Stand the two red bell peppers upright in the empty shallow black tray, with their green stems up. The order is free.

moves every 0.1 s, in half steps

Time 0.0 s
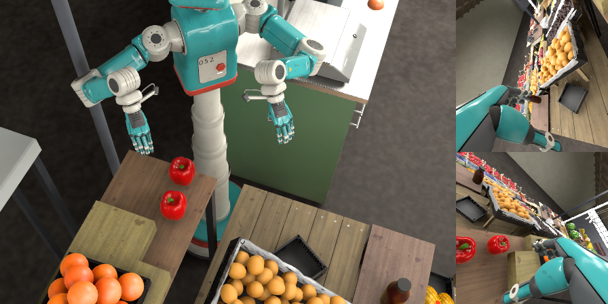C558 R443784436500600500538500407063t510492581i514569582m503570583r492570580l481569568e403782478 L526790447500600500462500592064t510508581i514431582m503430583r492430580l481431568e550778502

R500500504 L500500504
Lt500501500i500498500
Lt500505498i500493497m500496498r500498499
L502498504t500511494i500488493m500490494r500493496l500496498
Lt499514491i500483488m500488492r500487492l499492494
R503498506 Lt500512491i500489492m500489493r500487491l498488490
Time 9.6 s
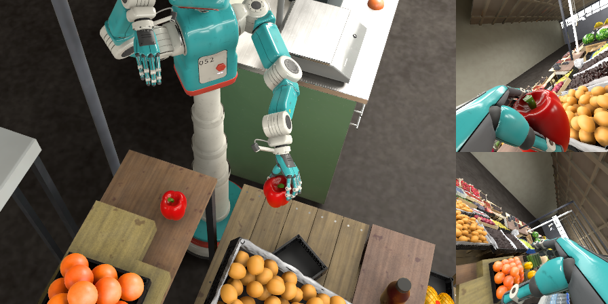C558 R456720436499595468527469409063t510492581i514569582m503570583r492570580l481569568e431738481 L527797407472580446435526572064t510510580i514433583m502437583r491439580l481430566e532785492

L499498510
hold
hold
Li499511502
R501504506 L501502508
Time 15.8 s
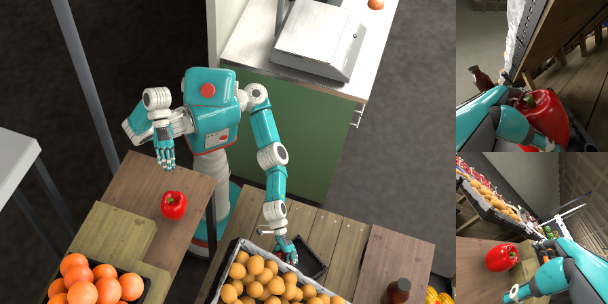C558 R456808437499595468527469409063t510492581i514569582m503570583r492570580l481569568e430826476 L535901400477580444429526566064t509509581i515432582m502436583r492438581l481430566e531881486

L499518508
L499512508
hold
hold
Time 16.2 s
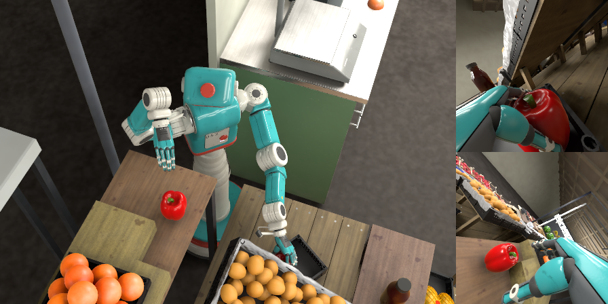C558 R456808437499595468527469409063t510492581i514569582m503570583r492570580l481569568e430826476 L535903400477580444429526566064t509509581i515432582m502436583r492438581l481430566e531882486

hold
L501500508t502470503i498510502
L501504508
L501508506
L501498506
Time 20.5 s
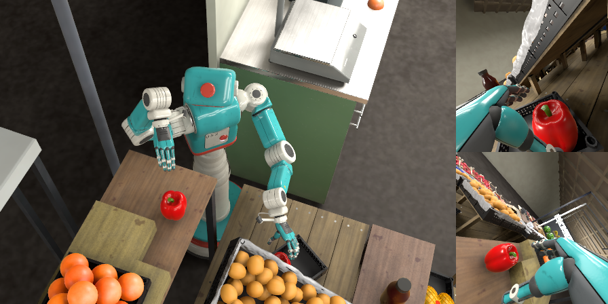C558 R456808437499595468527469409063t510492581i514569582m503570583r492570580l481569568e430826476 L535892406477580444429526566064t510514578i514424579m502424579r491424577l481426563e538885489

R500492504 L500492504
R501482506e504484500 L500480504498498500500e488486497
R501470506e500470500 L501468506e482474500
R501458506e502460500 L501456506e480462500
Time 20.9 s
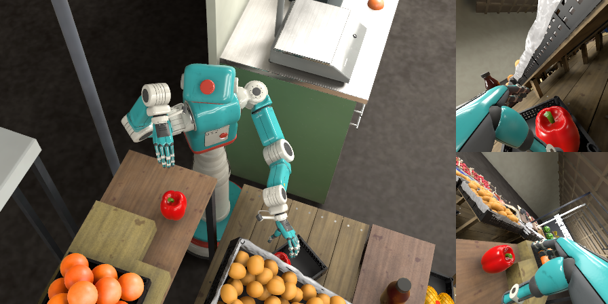C558 R455803437499595468527469409063t510492581i514569582m503570583r492570580l481569568e430823477 L535887406478579443429526565064t510514578i514424579m502424579r491424577l481426563e536882489

R500448504e511452505 L501448506e480454498
R502446504e513450507 L500446504e482450498
R502450504e511452505 L500450504e486450497
R502458504e504460500 L500458504e488452499
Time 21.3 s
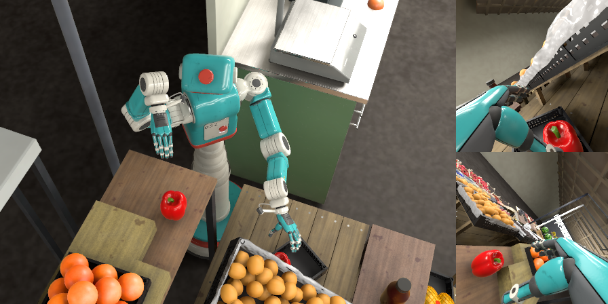C558 R455792437499595468527469409063t510492581i514569582m503570583r492570580l481569568e431812478 L535876406478579443429526565064t510514578i514424579m502424579r491424577l481426563e533872489

R500460504e502460498 L501460506e490454501
R500458504e502460500 L501458506e490452499
R502456504e504458502 L500456504e488450499
R502456504e504458500 L500456504e488450499
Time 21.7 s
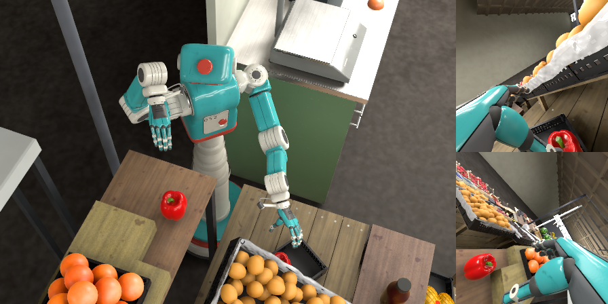C558 R455783437499595468527469409063t510492581i514569582m503570583r492570580l481569568e431803479 L535867406478579443429526565064t510514578i514424579m502424579r491424577l481426563e531863489

R502456502e504456502 L501454506e490448499
R502458502e502458500 L501456506e490448499
R500456504e504458500 L501456506e490448499
R500456504e506458499 L500456504e490448499
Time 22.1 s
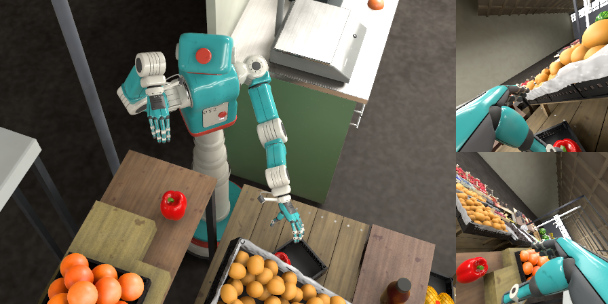C558 R455774437499595468527469409063t510492581i514569582m503570583r492570580l481569568e431793480 L535858406478579443429526565064t510514578i514424579m502424579r491424577l481426563e529853490

R502458504e504460500 L500460504e490450499
R502462502e500462498 L501462506e490450499
R502470502e491468493 L501470506e490454501
R502482504e493480493 L501482506e490466499
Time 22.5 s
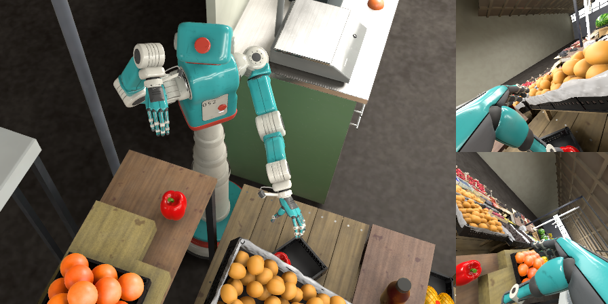C558 R455766437499595468527469409063t510492581i514569582m503570583r492570580l481569568e430785480 L535851406478579443429526565064t510514578i514424579m502424579r491424577l481426563e527843490

L501492506e492484497
hold
R502498504
hold
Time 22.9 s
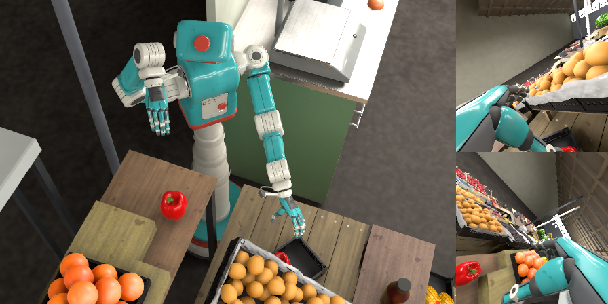C558 R456766436499595468527469409063t510492581i514569582m503570583r492570580l481569568e430784479 L535851406478579443429526565064t510514578i514424579m502424579r491424577l481426563e526842490

hold
L489492507500504500500t500503499i500495497m500495497r500494496l500496497
L473486509500506500500t498505497m500495496e502496498
L453480510498508498500i500496497l500497497e502498498
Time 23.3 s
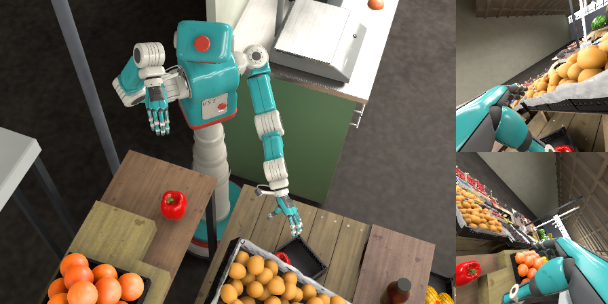C558 R456766436499595468527469409063t510492581i514569582m503570583r492570580l481569568e430784479 L531849406476579444431527567064t509518576i514420576m502420576r491419574l481422560e526842490

L435472510498512498500t500502498e496494498
L419466511498516498500l500499499e493486495
L411462512498518498500e493476493
L409462512498518498500e491468489
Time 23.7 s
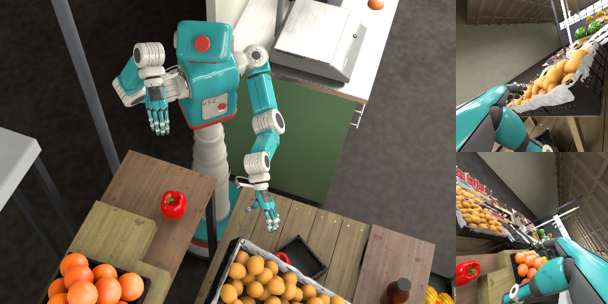C558 R456766436499595468527469409063t510492581i514569582m503570583r492570580l481569568e430784479 L513842407471579446439529574064t509519575i514419575m502419575r491418573l481421559e526840489

L409460510496518498500e485462487
L410460508496522498500e481454488
L410460506496526498500e473448486
L410462504496528498500e467444491
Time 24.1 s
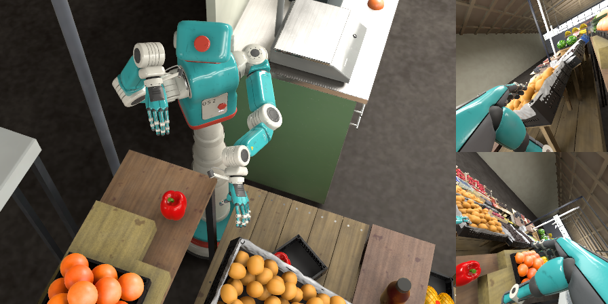C558 R456766436499595468527469409063t510492581i514569582m503570583r492570580l481569568e430784479 L493834408464578449453532582064t509519575i514419575m502419575r491418573l481421559e522832487

L412462506494530499500e463446493
L423462517494532499500e474458496
L434464530496534500500e490470499
L444468541498536500500e504478500
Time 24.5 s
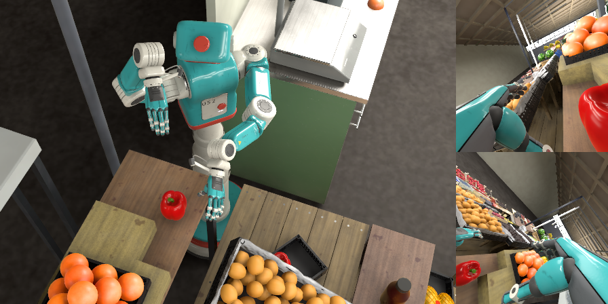C558 R455766436499595468527469409063t510492581i514569582m503570583r492570580l481569568e430784479 L477827411453577457474535590064t509519575i514419575m502419575r491418573l481421559e518822486

L450470547498534500500e511478505
L452476547498532500500e508474503
L455484540498528500500e502476504
L464494527498520500500e494484501
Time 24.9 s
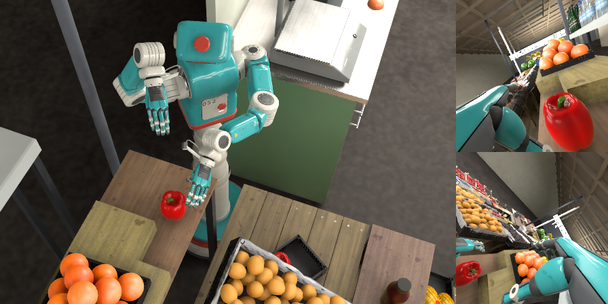C558 R456766437499595468527469409063t510492581i514569582m503570583r492570580l481569568e430784479 L466822420445576467494536593064t509519575i514419575m502419575r491418573l481421559e520817487

L473502514498512500500e488494501
L485504509
L497502506
hold
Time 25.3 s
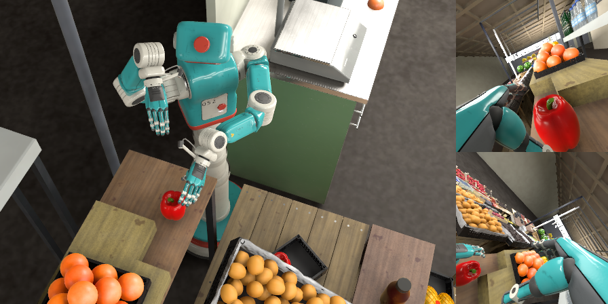C558 R456766436499595468527469409063t510492581i514569582m503570583r492570580l481569568e431784480 L463823420444576468498537593064t509519575i514419575m502419575r491418573l481421559e519816487

hold
hold
hold
L503500506
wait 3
L496508502
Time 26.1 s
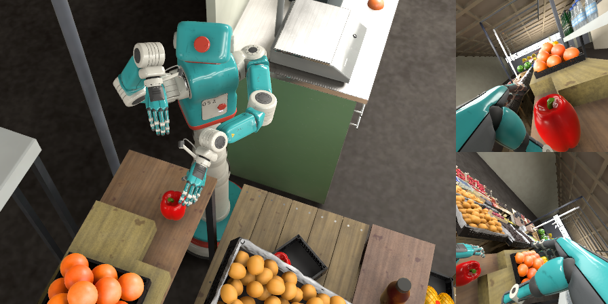C558 R456766436499595468527469409063t510492581i514569582m503570583r492570580l481569568e431784480 L463823420444576468497537593064t509519575i514419575m502419575r491418573l481421559e519816487

L488518497
L479528492e468506497
L475534488e460504500
L477530492e462508499
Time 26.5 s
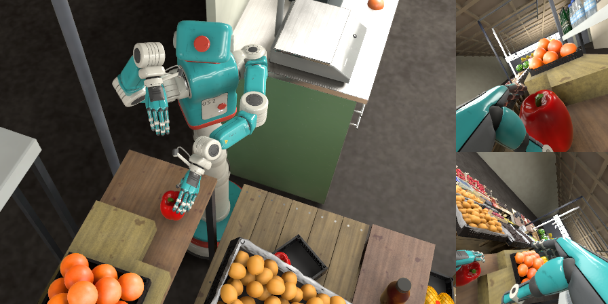C558 R455766436499595468527469409063t510492581i514569582m503570583r492570580l481569568e430784479 L459830417444576468497537593064t509519575i514419575m502419575r491418573l481421559e513817487

L484520497e470512501
L494510503e482506500
Le492500501
L503500506
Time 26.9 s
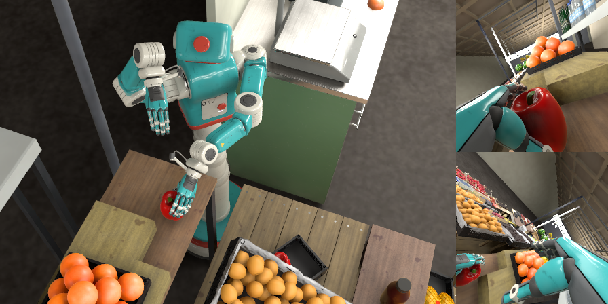C558 R456766436499595468527469409063t510492581i514569582m503570583r492570580l481569568e430784479 L457832416444576468497537593064t509519575i514419575m502419575r491418573l481421559e510818487

hold
hold
Lt501498502i500505504m500504504r500505503l501504504
Lt501496503m500504503
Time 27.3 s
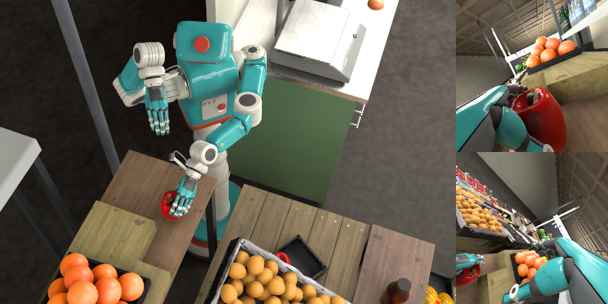C558 R456766436499595468527469409063t510492581i514569582m503570583r492570580l481569568e431784480 L457832416444576468497537593064t510518576i514421577m502421578r491420575l481423561e509818487

Li500507504m500505503r500505503l500504504
L503498508t500497501i500509504m500506503r500505503l500504503
Lt500498501i500508504r500504503l500509506
Lt500498501i500504502m500505503r500505503l500507505
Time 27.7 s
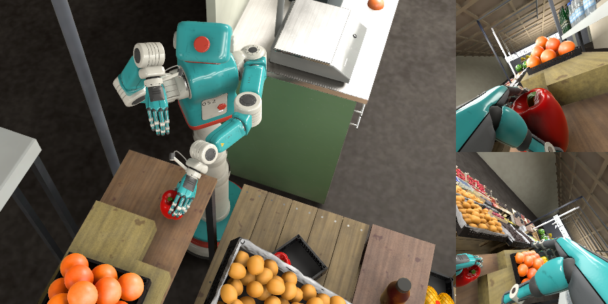C558 R456766436499595468527469409063t510492581i514569582m503570583r492570580l481569568e431784480 L457832416444576468497537593064t510514578i514429581m502427581r491426579l481431567e509818487

Lt500498501i500499499m500505502r500505502
Lt500497502i500499499m500505501r500506501l500502501
Lt500497502m500505500r500505501l500503502
Lt500495502m500506500r500506500
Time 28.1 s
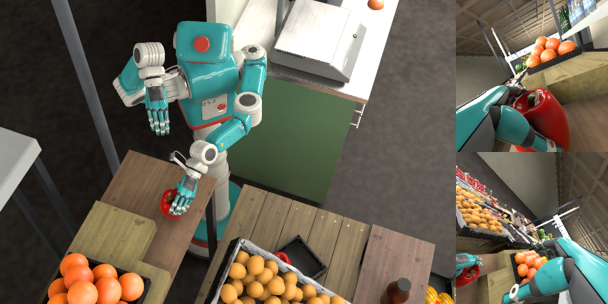C558 R456766436499595468527469409063t510492581i514569582m503570583r492570580l481569568e431784480 L457832416444576468497537593064t510511580i514428580m502433582r491433580l481435570e509818487

Lt500493502m500506500r500505500l500503501
Lt500492502i500502501m500502501r500502500l501500500
Lt500482503i500508502m500504501r501502500l500498499
Lt500473503i500512503m501508501r501504501
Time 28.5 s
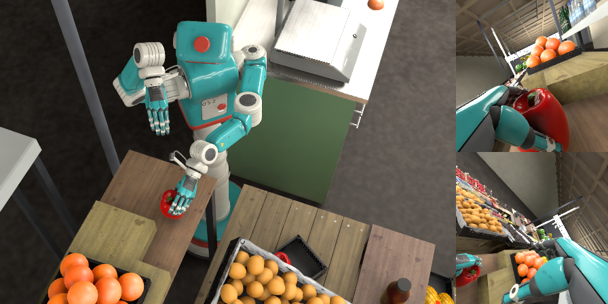C558 R456766436499595468527469409063t510492581i514569582m503570583r492570580l481569568e431784480 L457832416444576468497537593064t510507581i514432582m502433583r491434580l482437570e509818487

L503498508t500473502i500511502m501511500r501506501
L507488507t499471501i499513503m501515499l500503501
L513478507500498502500i499514503m500515499l500503501
L531474507500496502500
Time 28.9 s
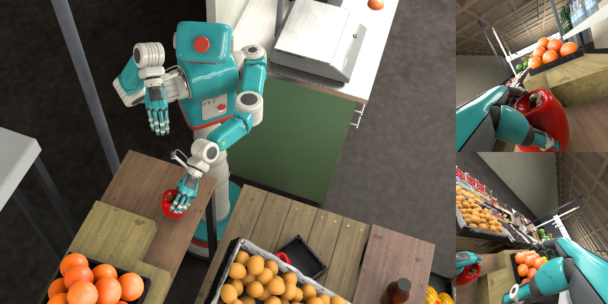C558 R455766436499595468527469409063t510492581i514569582m503570583r492570580l481569568e431784480 L458829416443576468496536593061t510505582i514435583m502435583r492436581l482441572e510817487

L553476509498492500500t500472500i500511502r500505500
L579488511498488500500
L595500511500484500500
L603508511502484500500t499472500m501512499r501506500
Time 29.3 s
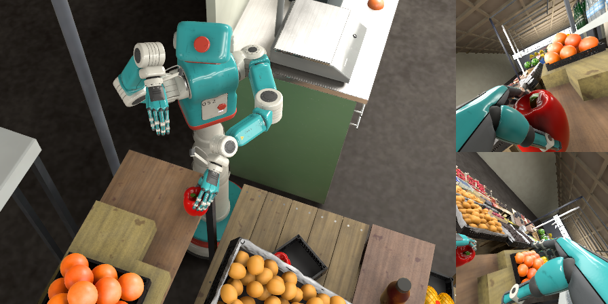C558 R456766436499595468527469409063t510492581i514569582m503570583r492570580l481569568e431784480 L476827417447576462487537592060t510505582i514435583m502436583r491436580l482441572e524815488

L603514509500484500500
L601516509500482500500e566510522
L601518507500482500500e556508521
L600518501500480500500e546512520
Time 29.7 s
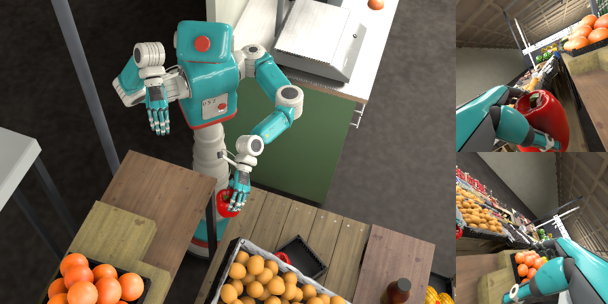C558 R456766437499595468527469409063t510492581i514569582m503570583r492570580l481569568e430784479 L498831417452576456476537590060t510505582i514435583m502436583r492437580l482441572e539817493

L600520495500478500500e536516517
L602518493500476500500e530514515
L602516495500474500500e525512514
L602514495500474498500e521508514
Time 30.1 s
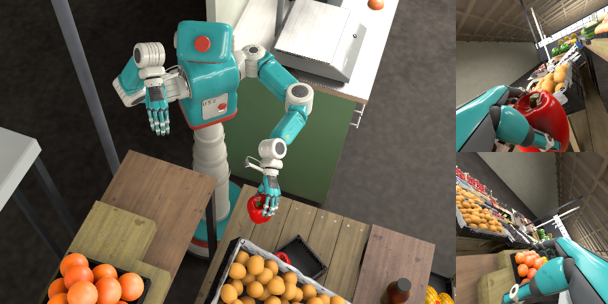C558 R456766436499595468527469409063t510492581i514569582m503570583r492570580l481569568e430784479 L520835415461576448460537584060t510505582i514435583m502436583r492437580l482441572e547820497

L600514493500474500500t499473500i499509501
L599514489500472500500
L597514487500472500500
L591514488500474500500
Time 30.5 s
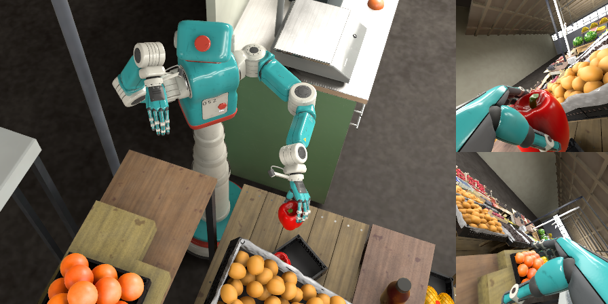C558 R456766436499595468527469409063t510492581i514569582m503570583r492570580l481569568e430784479 L541839411472576442444536574060t509505582i514435583m502436583r492437580l482441572e550822499

L579512489500478500500
L558508493500482498500
L538506497500488498500
L518502500500494500500t500473501i499508502r500507501
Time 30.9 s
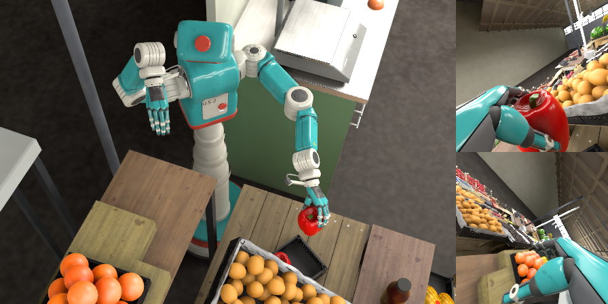C558 R456766437499595468527469409063t510492581i514569582m503570583r492570580l481569568e430784479 L553841408479576439436536568060t509505582i514435583m502436583r492437580l482441572e547823497

hold
hold
L497498508r501505501
hold
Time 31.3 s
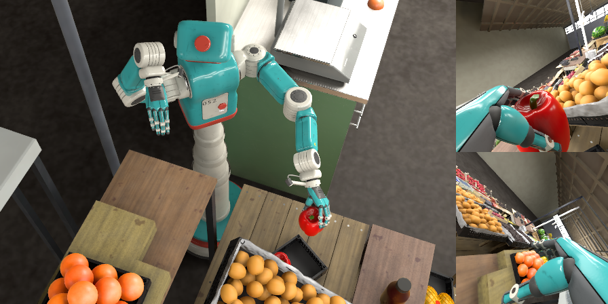C558 R456766437499595468527469409063t510492581i514569582m503570583r492570580l481569568e430784479 L553841408479576439436536567061t509506582i514434583m502437583r491437581l482441572e546824496

hold
R500506504e506508497 L497506506t501472501m501510500r501503500e496512496
R500518504e506520497 L497518506e498532496
R500532502e506532495 L497530506e500550496
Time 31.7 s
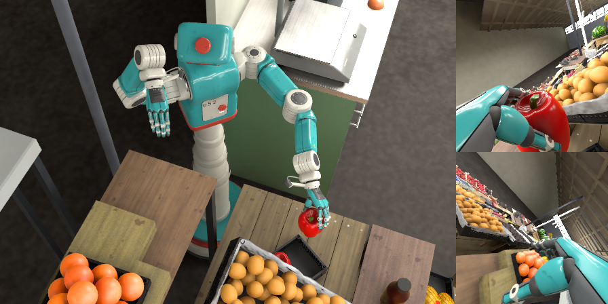C558 R456769437499595468527469409063t510492581i514569582m503570583r492570580l481569568e430786479 L553844408479576439436536567061t509506582i514434583m502436583r491437581l482441572e546826496

R500542502e503542494 L499540506e500562496
R500550502e499550490 L499550506e500568496
R500556504e495554488 L499556506i499508502r500505501e498568496
R500554504e497552490 L499552506e498564496
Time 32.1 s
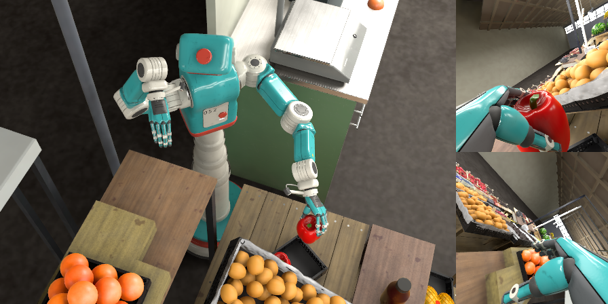C558 R456780436499595468527469409063t510492581i514569582m503570583r492570580l481569568e429796478 L553855408479576439436536567061t509506582i514434583m502436583r491437581l482441572e547840496

R500546504e503546494 L497544506e497560494
R500542504e505544493 L499540508r501503500e497556494
R500542504e505544493 L499540506e497554494
R500542504e505544493 L499540506e497554494
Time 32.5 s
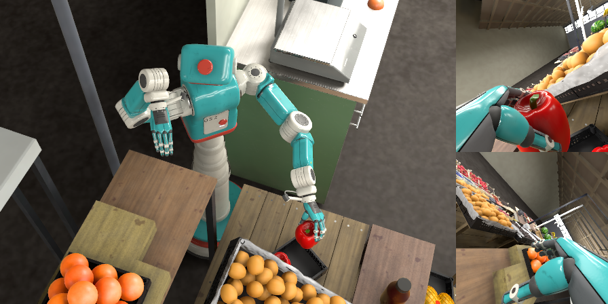C558 R456790436499595468527469409063t510492581i514569582m503570583r492570580l481569568e428806477 L553864408479576439436536567061t509506582i514434583m502436583r491437581l482441572e548853495

R500544504e503546494 L499544506e497556494
R500542504e505544493 L499542506e497554494
R500542504e505544493 L498540504e495554492
R500542504e505544493 L499542506e495556492
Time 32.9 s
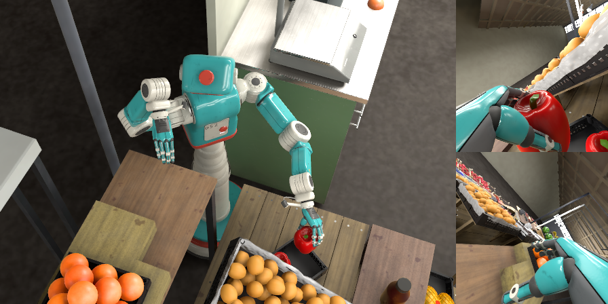C558 R456799436499595468527469409063t510492581i514569582m503570583r492570580l481569568e428816476 L553874408479576439436536567061t509506582i514434583m502436583r491437581l482441572e548865495

R500542504e505544493 L499540506e495556492
R499540506e505542493 L499538506e495554492
R499534506e510538497 L498530504e493550491
R498522504e514528499 L498520504e491542489
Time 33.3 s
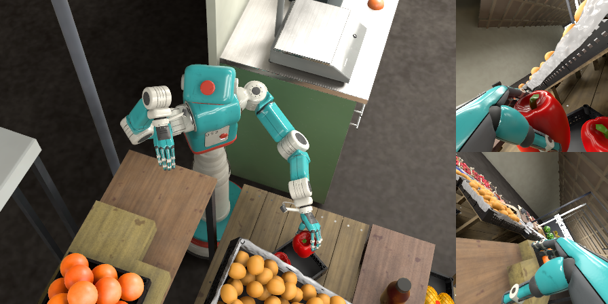C558 R456807436499595468527469409063t510492581i514569582m503570583r492570580l481569568e429824476 L553882408479576439436536567061t509506582i514434583m502436583r491437581l482441572e548877494

R500510504 Le489524491
R501502506 L499500506
hold
hold
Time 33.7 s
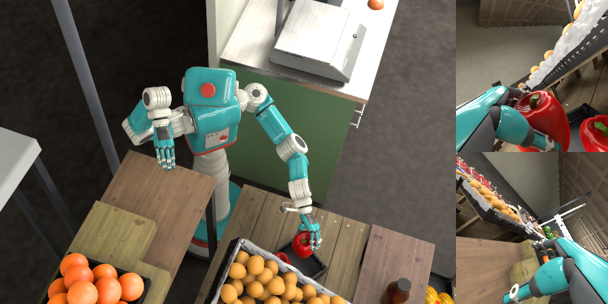C558 R456808437499595468527469409063t510492581i514569582m503570583r492570580l481569568e430826476 L553882408479576439436536567061t509506582i514434583m502436583r491437581l482441572e547881493

hold
L502510498502498502500t502473501i499508501r500504501
L503524492505496506500
L503542490507496505500
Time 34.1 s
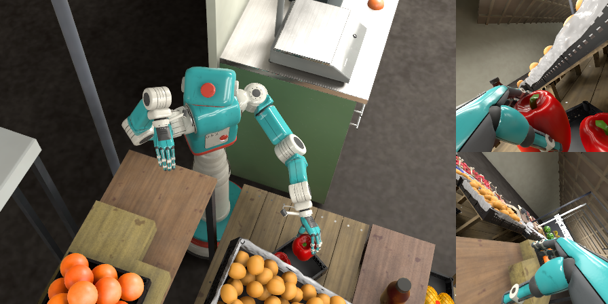C558 R456808437499595468527469409063t510492581i514569582m503570583r492570580l481569568e429826476 L553886407478577440434533567062t510506582i513433583m502437583r491438582l482441572e546880492

L503556494507496505500t500473501r500502500
L502562500
L500560504
L499548506
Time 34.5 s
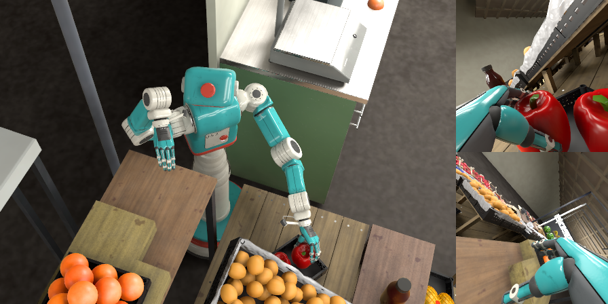C558 R456808437499595468527469409063t510492581i514569582m503570583r492570580l481569568e429826476 L554899405477578442432530567062t510506582i513433583m502437583r491437581l482441572e543884492

L499532506t500473501i500508502r501503500
L499520506
L499514506
L499508506
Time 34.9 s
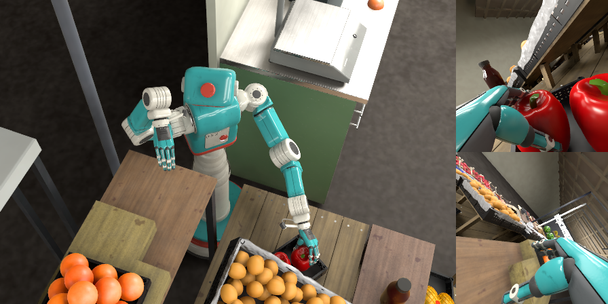C558 R455808437499595468527469409063t510492581i514569582m503570583r492570580l481569568e429826476 L554903405478578441432531567061t510506582i514434583m502436583r491437581l482441572e542886492

Lt499473501r500505501
hold
hold
L500498504500500500500t499474501m500511499r501504500
hold
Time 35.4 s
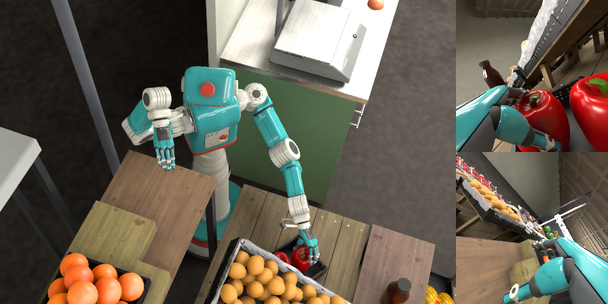C558 R456808437499595468527469409063t510492581i514569582m503570583r492570580l481569568e430826476 L554903405478578441432531567061t510506582i514434583m502436583r491437581l482441572e542885492

hold
L499500506
L499498506
hold
hold
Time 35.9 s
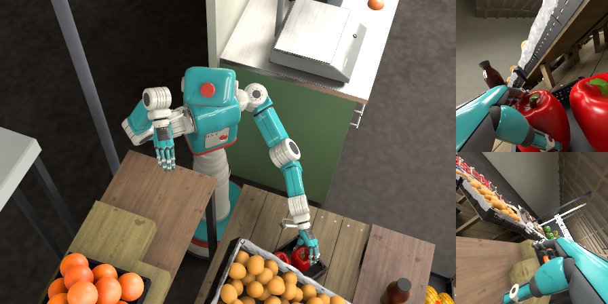C558 R456808437499595468527469409063t510492581i514569582m503570583r492570580l481569568e430826476 L554903405478578441432531567061t510506582i514434583m502436583r492437581l482441572e542885492

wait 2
Lt499487502i499504501m501506500r500502500
Lt501500500i500501500m500501500r500501500l500499500
Lt500502499i500498499m500498500r500498500l500498499
Lt500503499i500496498m500496500r500497500l500496498
